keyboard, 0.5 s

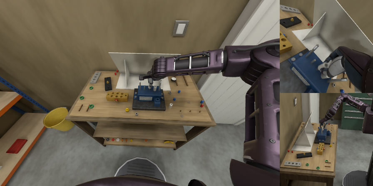R 60 381 400, 1 100 1, -13 -1 99, 6, tips 13 25 104, 13 51 106, 6 38 54, -8 35 49, -18 35 44. Base. Head 6 49. Camera 537, 0 75 66, 100 0 0

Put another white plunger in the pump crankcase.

> f19 x6 thumb 1 0 1 ring 0 1 -1
